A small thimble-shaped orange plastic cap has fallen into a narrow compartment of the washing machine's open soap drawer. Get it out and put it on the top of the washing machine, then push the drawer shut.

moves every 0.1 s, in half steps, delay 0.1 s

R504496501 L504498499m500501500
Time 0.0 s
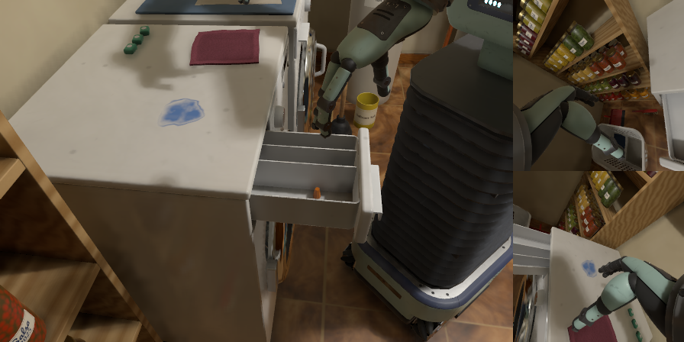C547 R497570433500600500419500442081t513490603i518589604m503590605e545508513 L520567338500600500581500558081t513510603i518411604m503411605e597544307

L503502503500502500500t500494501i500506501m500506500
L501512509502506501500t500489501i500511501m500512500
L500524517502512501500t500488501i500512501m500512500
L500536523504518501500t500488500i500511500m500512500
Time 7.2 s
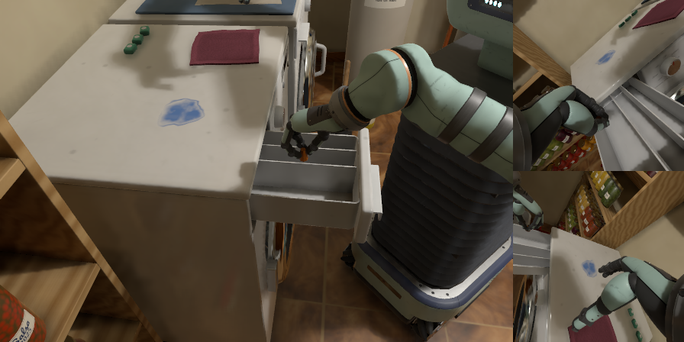C547 R497570433500600500419500442081t513490603i518589604m503590605e545508513 L508610367494599515598508484000t513467604i518459604m503451605e596585317

L408490530501500509500t499492497i499505498
L410498531501500509500t499493497i499504498m501506497
L414500530501500509500t499495498
L421502529501498509500i500503499m501506498
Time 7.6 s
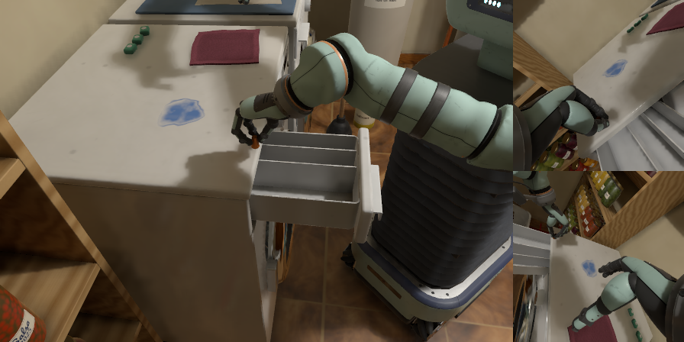C547 R497570433500600500419500442081t513490603i518589604m503590605e545508513 L487608374489598516598513484000t513467604i517461604m503451605e583580330

L444512520m501507497
L468522512500500506500t500493498i500502499
L486520503
L498514499
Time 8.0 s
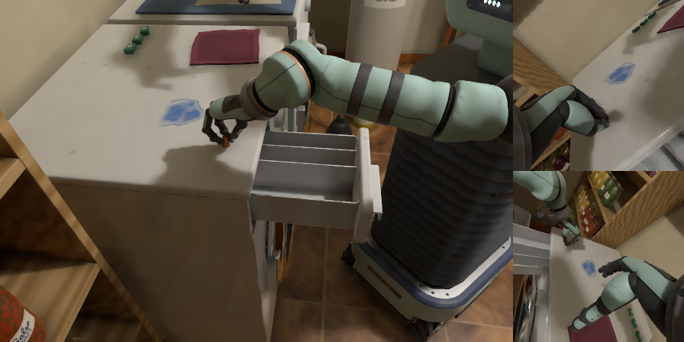C547 R497570433500600500419500442081t513490603i518589604m503590605e545508513 L476612378486598517597517484000t513468604i517462603m503451605e575576343

L503508499t499494498i500501500
Li500501500
Lt500495498m500506497
Lt499495499m500505498
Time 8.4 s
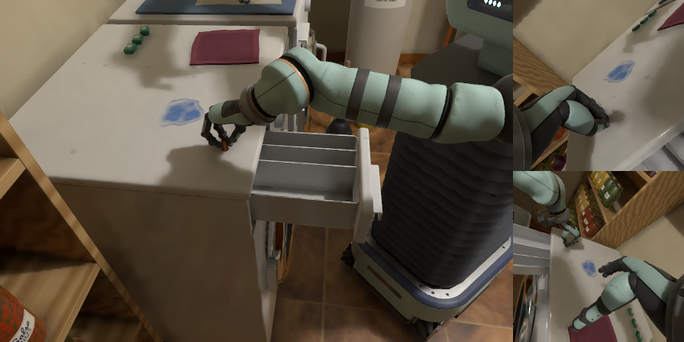C547 R497570433500600500419500442081t513490603i518589604m503590605e545508513 L476613378485597517597518484000t513468604i518461604m503451605e575577345

Lt499498500i499500500m500503499
L504496499t500499500i499500500m500501500
Lt500500499i500499500m501500500
L504496499t500501500m500499500
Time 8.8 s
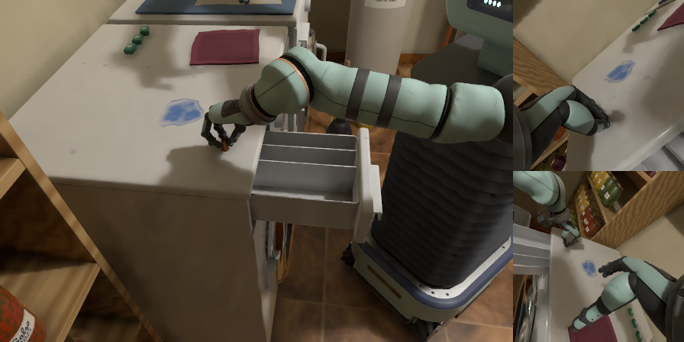C547 R497570433500600500419500442081t513490603i518589604m503590605e545508513 L476613378485597517597518484001t513469604i517460604m503450605e575577345

L504494499t500502500i501498500m500498500
Lt500503500i501497500m500498499
L504490501t500506500i501492501m500494500
L504472501t500510500i500484501m500490500
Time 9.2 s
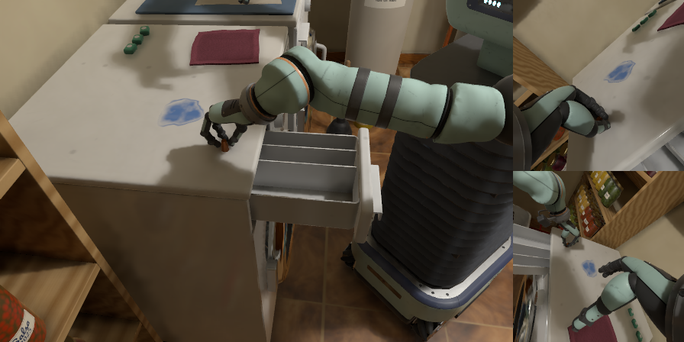C547 R497570433500600500419500442081t513490603i518589604m503590605e545508513 L476613378485598517597517484005t513471604i518458604m503448605e575577344

L507456498i500485501m500493500
L527458495497508503500i500489501
L551470493493518508500
L572488488490526511500
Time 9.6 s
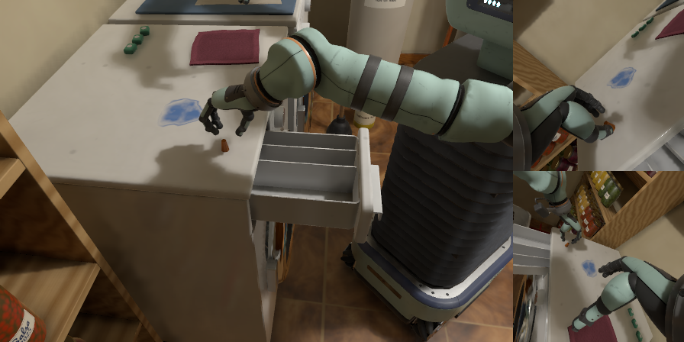C547 R497570433500600500419500442081t513490603i518589604m503590605e545508513 L479606377484598515596519480026t513480604i518442605m503440605e576576341

L586504487488530510500i499499500
L590512486488532510500
L590516488488534510500
L590516488488534510500
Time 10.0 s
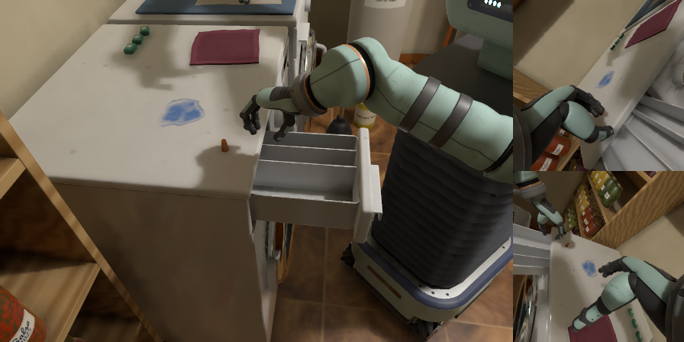C547 R497570433500600500419500442081t513490603i518589604m503590605e545508513 L497607374478597510587525457027t513480604i517441605m503440605e588584326

L591514489487534512500
L590516486487534512500
L590516486488532510500
L590516486488532510500
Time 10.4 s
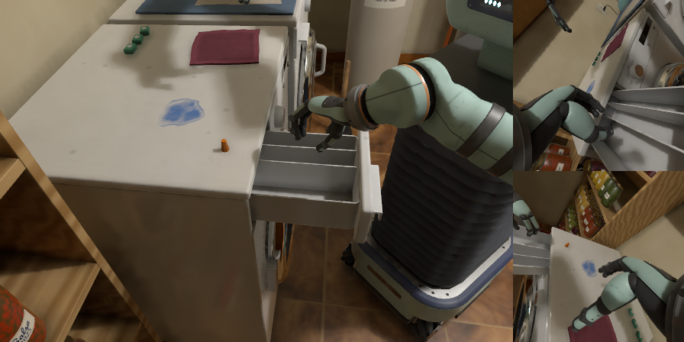C547 R497570433500600500419500442081t513490603i518589604m503590605e545508513 L516610371470595506571527435027t513481604i517441605m503440605e602589314

L590516486488534510500
L590514488488534510500
L588514487487532512500
L579518486487532512500
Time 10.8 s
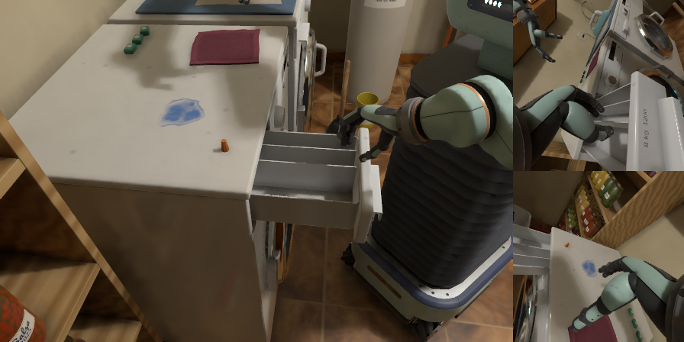C547 R497570433500600500419500442081t513490603i518589604m503590605e545508513 L535614368463593505550525417027t513481604i517441605m503440605e618591306

L572522488488534510500
L565530490488534510500
L557542491487532512500
L536558494487532512500
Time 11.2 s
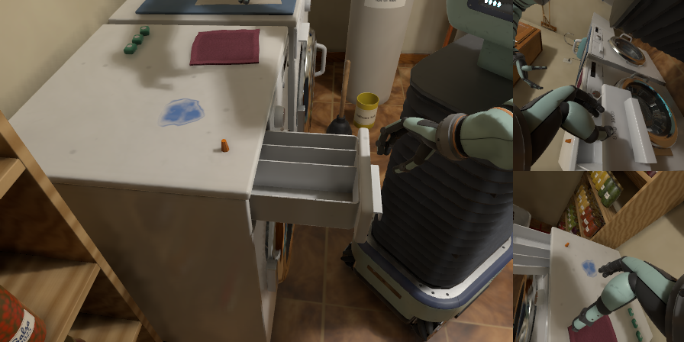C547 R497570433500600500419500442081t513490603i518589604m503590605e545508513 L549620366456589506526519405027t513481604i517441605m503440605e632590301

L511566498488530510500
L482550504492520505500
L459528508495510502500
L447510510
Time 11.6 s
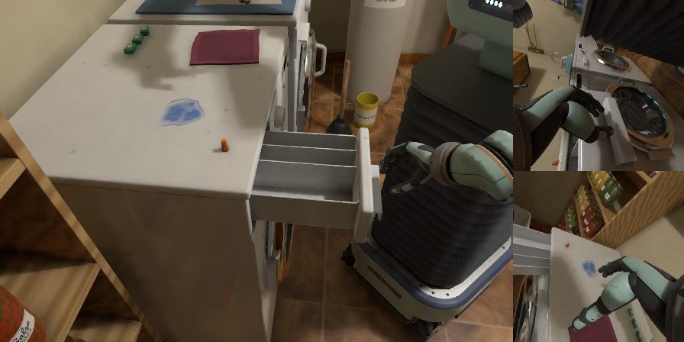C547 R497570433500600500419500442081t513490603i518589604m503590605e545508513 L549632366451587508507513401027t513481604i517441605m503440605e634595303

L443500511
L428496512
L412496515m500500501
L405496516
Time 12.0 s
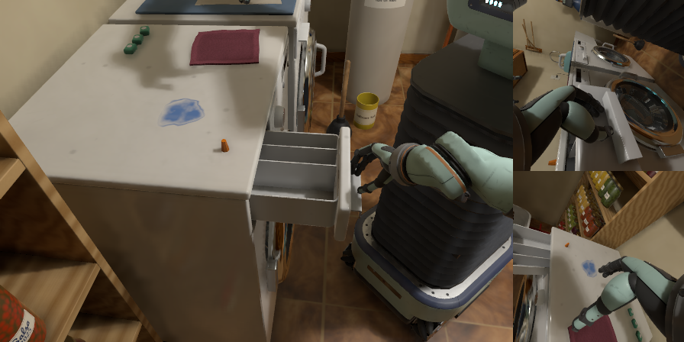C547 R497570433500600500419500442081t513490603i518589604m503590605e545508513 L534633368451587508506513401027t513481604i517441605m504441605e621596308

L402496517m500499501
L402496517
L405496516
L416496514
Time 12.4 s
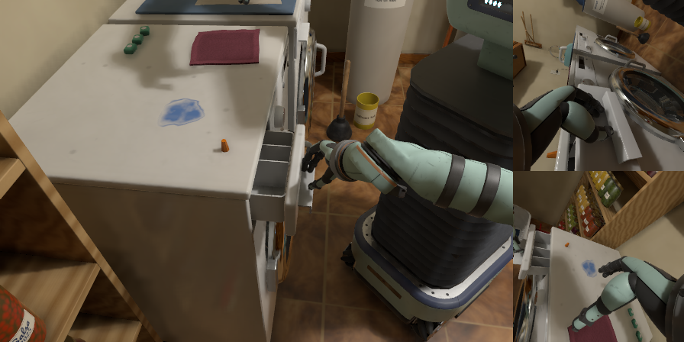C547 R497570433500600500419500442081t513490603i518589604m503590605e545508513 L512633372452587508506513401027t513481604i517441605m504441605e602595318

L435496510m499498500
L455494507
L473494503
L482496502m499499501
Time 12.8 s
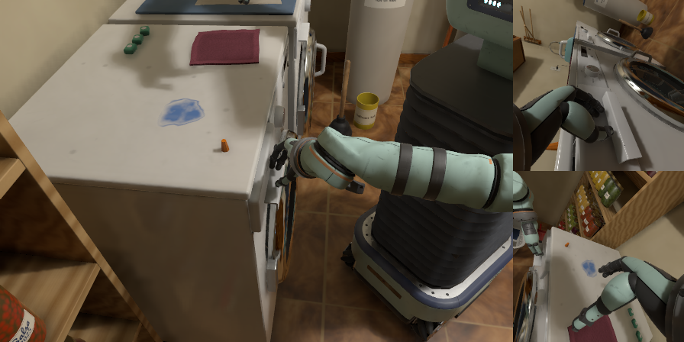C547 R497570433500600500419500442081t513490603i518589604m503590605e545508513 L498633374452587508506513401027t513481604i517441605m503440605e588591331

L486496503
L484496503
L480498501
Lm498497501
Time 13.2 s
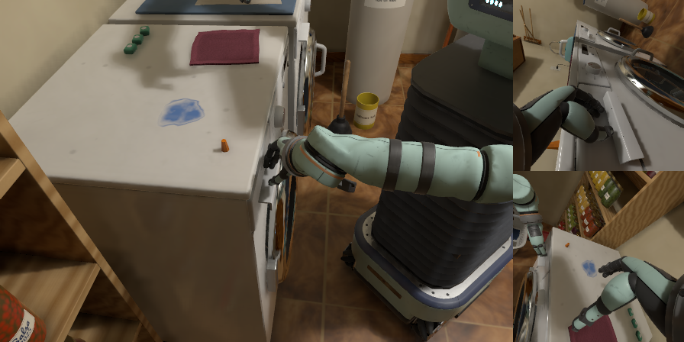C547 R498570433500600500419500442081t513490603i518589604m503590605e545508513 L496633375451587508506513401026t513481604i517441605m505442604e586590334

Lm498496502
Lm497495502
hold
L490498498t500503500i500497500m496492502
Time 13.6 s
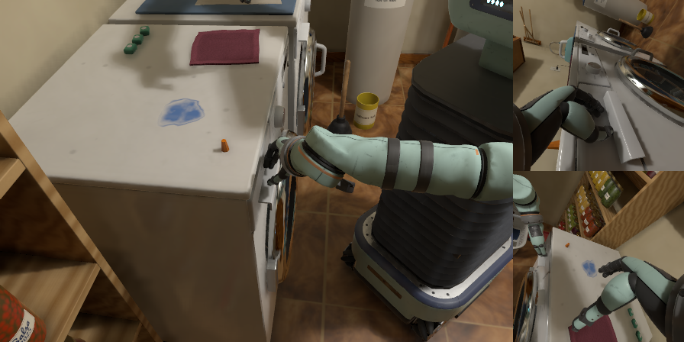C547 R498570433500600500419500442081t513490603i518589604m503590605e545508513 L495633375451587509505513401026t513481604i517441605m506442604e585590335

L501498498t500509500i500491500m495485502
L518498496t500514500i500486500m494478501
L543496494t500514500i500487500m493476501
L567490492t500509500m494478499
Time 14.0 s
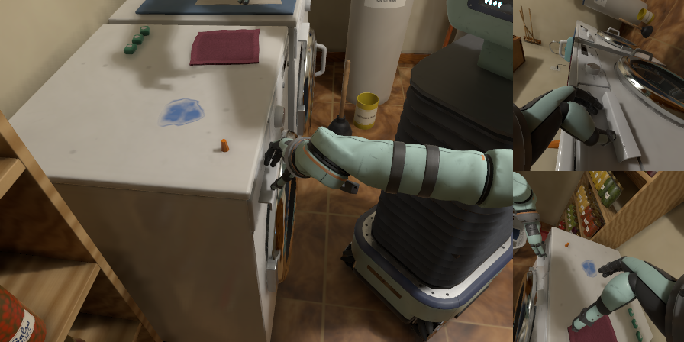C547 R496570433500600500419500442081t513490603i518589604m503590605e545508513 L498633374451587508506512401049t513490604i517430606m502427606e587591332

L581476489m501496499
L586466487m504506500
R504496499 L574460489m505509500
L558462492
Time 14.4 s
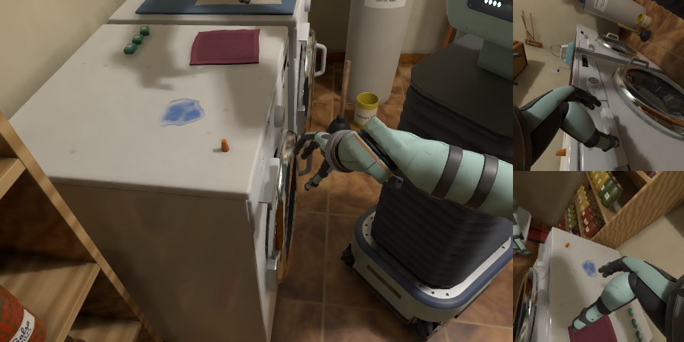C547 R497570433500600500419500442081t513490603i518589604m503590605e545508513 L514628372451587507507512401062t513497604i517425605m502420605e600593319

L543468494
L529478496
L518486498
hold
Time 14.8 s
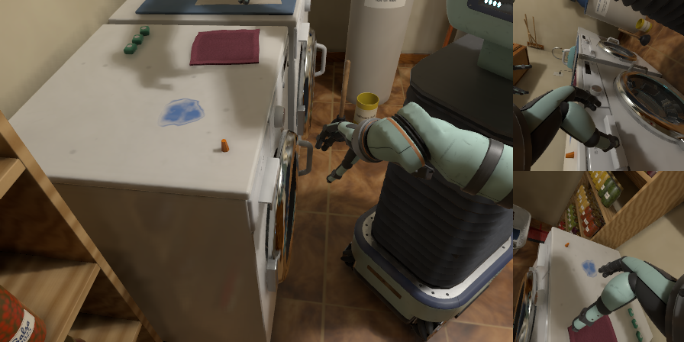C547 R497570433500600500419500442081t513490603i518589604m503590605e545508513 L522622371451587508507512401060t513497604i517425605m503424605e607591311

hold
hold
hold
hold
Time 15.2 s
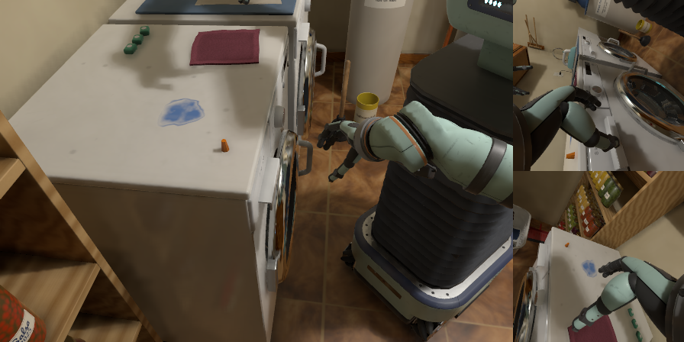C547 R497570433500600500419500442081t513490603i518589604m503590605e545508513 L522622371451587508507513401060t513497604i517425605m503424605e607590311

hold
hold
hold
hold
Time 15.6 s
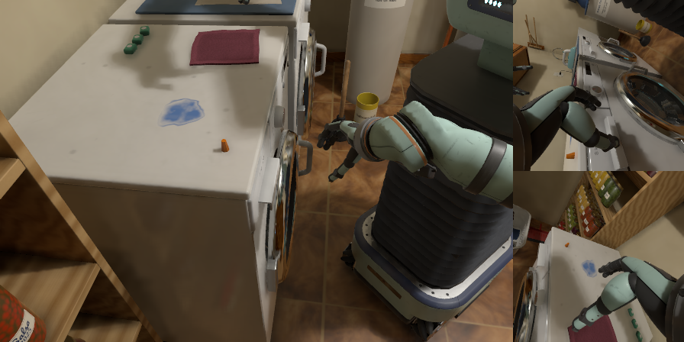C547 R497570433500600500419500442081t513490603i518589604m503590605e545508513 L522622371451587508507513401060t513497604i517425605m503424605e607590311

hold
hold
hold
hold
